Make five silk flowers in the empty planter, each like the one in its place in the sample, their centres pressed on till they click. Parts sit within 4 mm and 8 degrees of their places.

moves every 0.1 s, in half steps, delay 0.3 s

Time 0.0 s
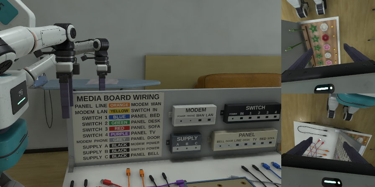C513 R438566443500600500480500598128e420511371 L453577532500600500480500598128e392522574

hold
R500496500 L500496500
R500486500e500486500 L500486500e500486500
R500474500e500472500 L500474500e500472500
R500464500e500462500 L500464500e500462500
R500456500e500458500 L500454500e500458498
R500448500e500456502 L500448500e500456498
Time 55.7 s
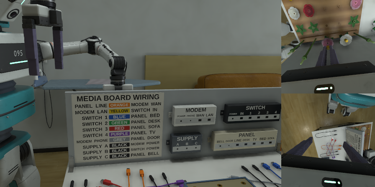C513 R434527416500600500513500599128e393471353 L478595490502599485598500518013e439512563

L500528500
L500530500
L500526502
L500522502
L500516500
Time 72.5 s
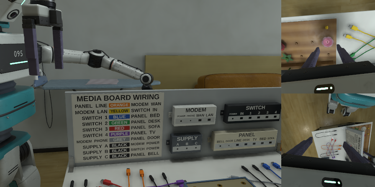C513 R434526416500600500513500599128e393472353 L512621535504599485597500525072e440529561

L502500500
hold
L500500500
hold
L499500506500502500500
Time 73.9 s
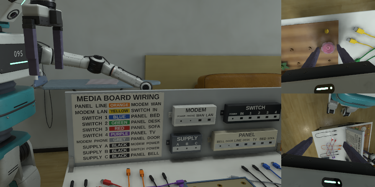C513 R434527416500600500513500599128e393472353 L512632537503599485597500523072e441536557

hold
L500502500
hold
hold
hold
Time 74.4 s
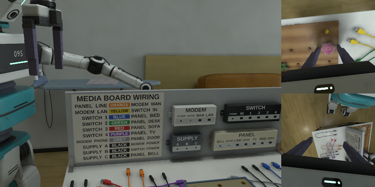C513 R434527416500600500513500599128e393472353 L512632537503599485597500523070e441537557

hold
hold
hold
hold
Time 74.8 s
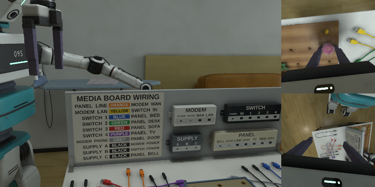C513 R434527416500600500513500599128e393472353 L512632537504599485597500523054e441537557

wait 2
L500480498
L499458496
L500436488500502500500e498456516
L498424476
L499416464500502500500
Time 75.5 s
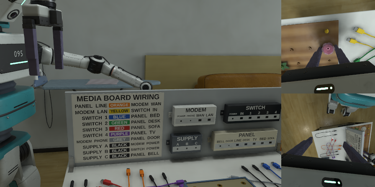C513 R434527416500600500513500599128e393472353 L512630537504599485597500523053e441536558

L496414460
L496410458500502502500
L498410456500502502500
L497412452e508456487
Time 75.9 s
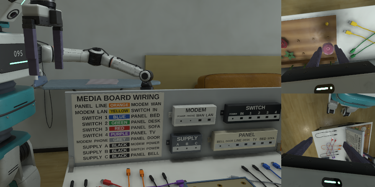C513 R434527416500600500513500599128e393472353 L512612531504599485598499522053e440526562

L497416450500504500500e510456482
L497428438e512464474
L495444426498502502500
L495464424498502502500
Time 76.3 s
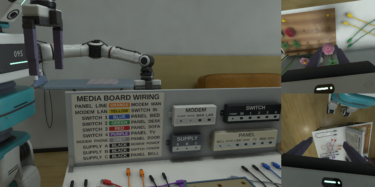C513 R434527416500600500513500599128e393472353 L511592521503599486598500521053e440517561

L498482432500502500500
L498494448
L499498464500502500500
L499500482
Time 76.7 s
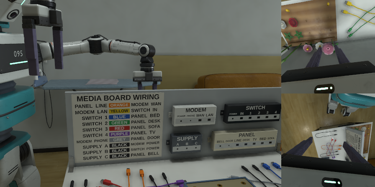C513 R434527416500600500513500599128e393472353 L510582505503599485598500519053e443511554

hold
hold
hold
hold
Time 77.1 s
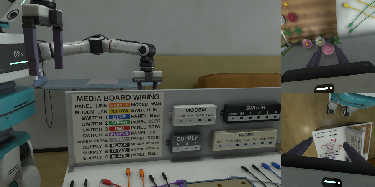C513 R434527416500600500513500599128e393472353 L510581498503599486598500517053e446510549

L521502503
L540504508
L540512508
L533520505
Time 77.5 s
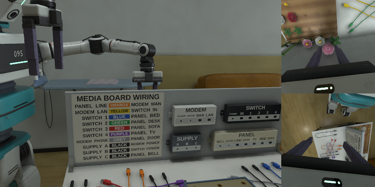C513 R434526416500600500513500599128e393472353 L510581498503599485598500517053e445511550

L519530503
L506534501e501510496
L500530500
L500522500
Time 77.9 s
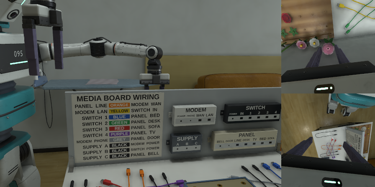C513 R434527416500600500513500599128e393472353 L518584500502599485598501517053e448514542

L500522500
L500520500
L500512500
hold
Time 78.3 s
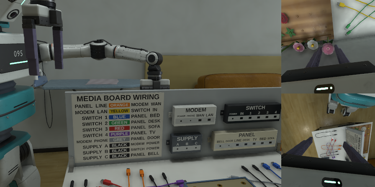C513 R434526416500600500513500599128e393472353 L518590500503599485598500517053e449516541

hold
L500500500500500500514
hold
hold
hold
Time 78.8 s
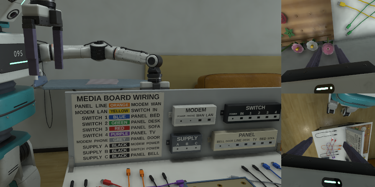C513 R434527416500600500513500599128e393472353 L519593500503599485598500518053e449518541

L500496500
L500478500
L499466506
L495486533
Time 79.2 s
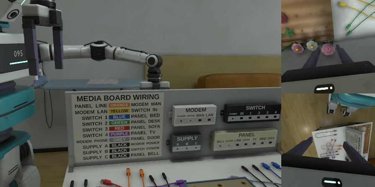C513 R434527416500600500513500599128e393472353 L518593500503599485598500518067e449518541

L489516562500500500461
L487540579e478510558
L486552583
L484556583
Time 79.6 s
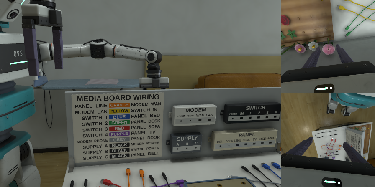C513 R434527415500600500513500599128e393472353 L518589505503599486598500518067e448516544

L484556583
L486556583
L486556583
L486556583e480522529
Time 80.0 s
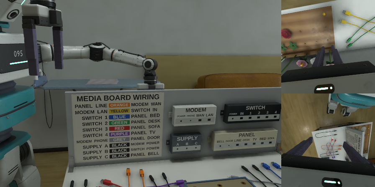C513 R434527416500600500513500599128e393472353 L515599521503599485598500518028e443520556

L486554581e485520522
L488552569
L491548552
L494542529
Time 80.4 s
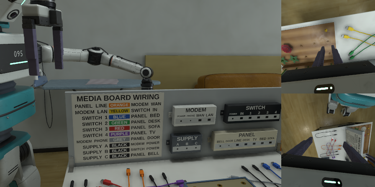C513 R434527416500600500513500599128e393472353 L511613542503599485598500517028e439526564

L498534512
L500518502
hold
hold
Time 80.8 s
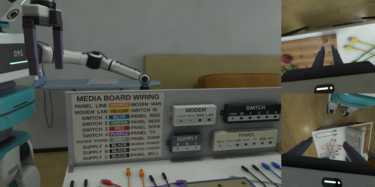C513 R434527416500600500513500599128e393471353 L509623552503599485598500517028e437531566

L499500506
L498504512
L497518508
L498532502
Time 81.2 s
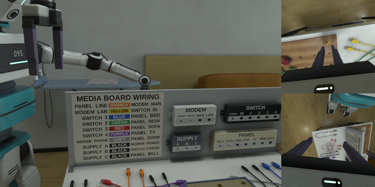C513 R434527416500600500513500599128e393472353 L509625552503599485598500517028e437533565

L500536498
L500530500
L500518500
hold
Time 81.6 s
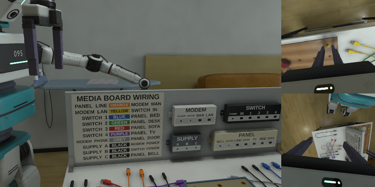C513 R434527416500600500513500599128e393472353 L509630553503599485598500518028e437535564

hold
L500500500500500500472
hold
hold
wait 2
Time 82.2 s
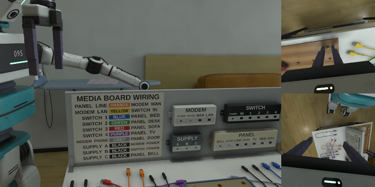C513 R434527416500600500513500599128e393471353 L509633553503599485598500518028e438538562

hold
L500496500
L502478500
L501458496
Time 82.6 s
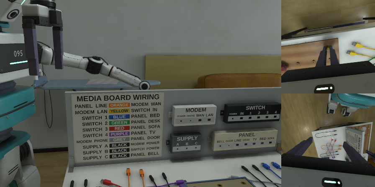C513 R434527416500600500513500599128e393471353 L509633553503599485598500518013e438538562

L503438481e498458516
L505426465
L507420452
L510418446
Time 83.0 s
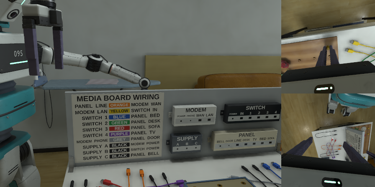C513 R434527416500600500513500599128e393471353 L509626552503599485598500518013e437535564

L510416444
L510416442e512460486
L510418442e511458480
L509420440e513462476
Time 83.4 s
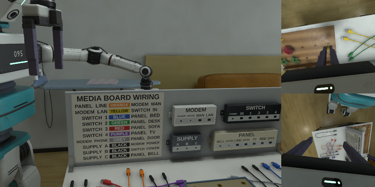C513 R434527416500600500513500599128e393472353 L511608542503599485598500518013e437525566

L512428431e519470465
L515436423e524472454
L516454415e524478446
L517472411e527488437
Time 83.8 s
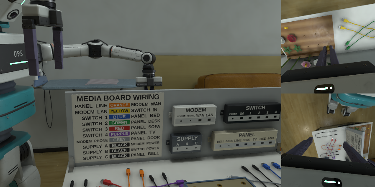C513 R434527416500600500513500599128e393472353 L513592530503599485598500518013e440516562

L516488415e523494438
L513496425
L510500446
L507500465
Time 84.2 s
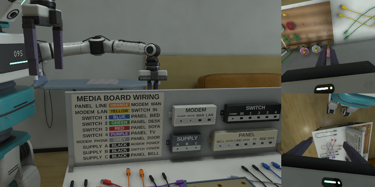C513 R434527416500600500513500599128e393472353 L517581509502599485598500517013e445512550

L503500481
hold
hold
hold
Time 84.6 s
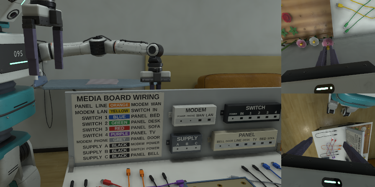C513 R434527416500600500513500599128e393472353 L519581498502599485598500517013e449512540

hold
L500514502
L501530506
L501532506
L502526502
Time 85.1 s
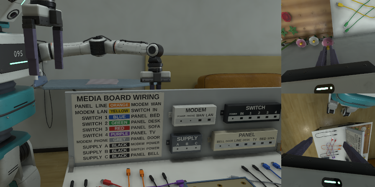C513 R434527416500600500513500599128e393472353 L519581498503599485598500517013e449512539

L500522500
L500516500
L500508502
hold
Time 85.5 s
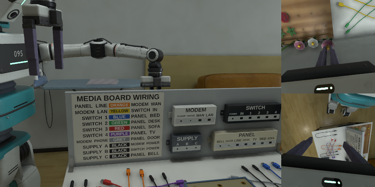C513 R434527416500600500513500599128e393472353 L519587499503599485598500517013e449515540

hold
hold
L500508500
L500514500
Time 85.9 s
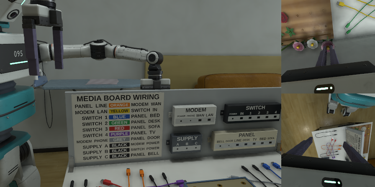C513 R434527416500600500513500599128e393472353 L519589499503599485598500517013e449516540

L500516500
L498522502
L498524502
hold
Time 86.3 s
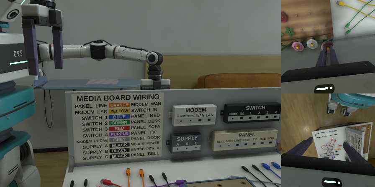C513 R433526416500600500513500599128e393472353 L519590499503599485598500518013e449517540

hold
L498510502502500502509
L498500502
L498492502
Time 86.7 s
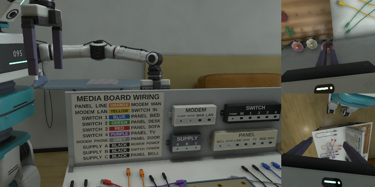C513 R433526416500600500513500599128e393472353 L519590499504599485598499518013e449517540

L500484500
L500486500
hold
hold
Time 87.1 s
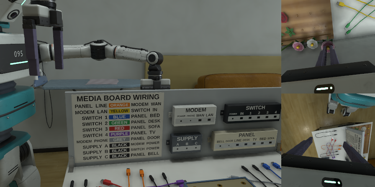C513 R434527416500600500513500599128e393472353 L519589499503599486598500518014e449517540

hold
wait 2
L500504500
L500510500
L500510500
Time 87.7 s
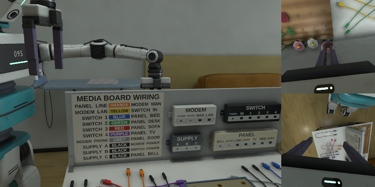C513 R434526416500600500513500599128e393472353 L519588499503599486598500518014e449516540

L500508500
hold
L500502500500500500512
hold
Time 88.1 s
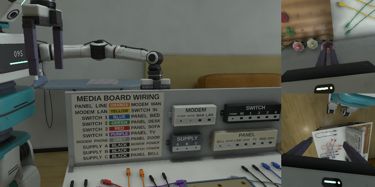C513 R434527416500600500513500599128e393472353 L519590499503599486598500518014e449517540

hold
hold
L500498500
L498480500e498484502
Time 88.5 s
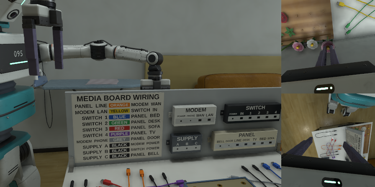C513 R434527416500600500513500599128e393472353 L519590499503599486598500518024e449517540

L492462501e496474511
L463470511e481474551
L428490521498498500500e467478590
L409508526e460488597
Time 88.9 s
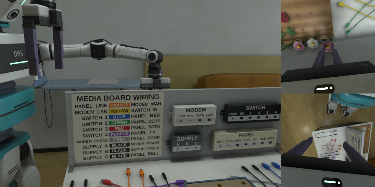C513 R434527416500600500513500599128e393472353 L519587499503599486598500518026e449516540

L400522523500498502500e454496588
L399532515500498502500e455502575
L400538509e459508563
L403546502498498502500e463510550
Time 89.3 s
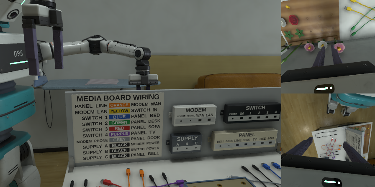C513 R434526416500600500513500599128e393472353 L503586503504599485598499519026e442511557

L406554496
L408556491500498502500
L409556489500498502500
L410556491500498502500
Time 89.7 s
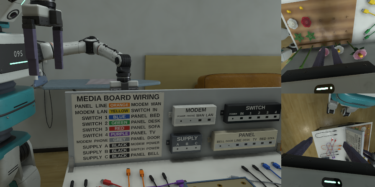C513 R433527416500600500513500599128e393472353 L481595505504599485598499521026e433512571

L410556491500498502500
L411556489e492516511
L411554489498498500500
L420550490
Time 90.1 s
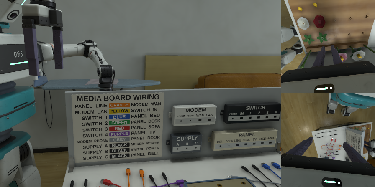C513 R434526416500600500513500599128e393472353 L461608503504599486597499522026e428517577

L430544492500498502500
L447532494
L463522495
L481512497
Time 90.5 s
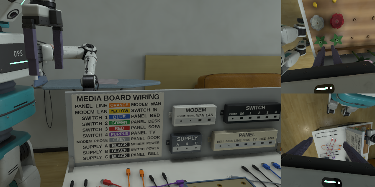C513 R434527416500600500513500599128e393471353 L444618501504599485597499524026e427522578

hold
hold
L499500506
L496504513
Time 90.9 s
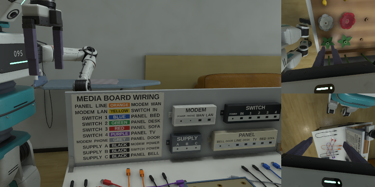C513 R434527416500600500513500599128e393472353 L436623500504599485597500524026e427526578

L495518509
L498532502
L502534500
L500530500e508512489
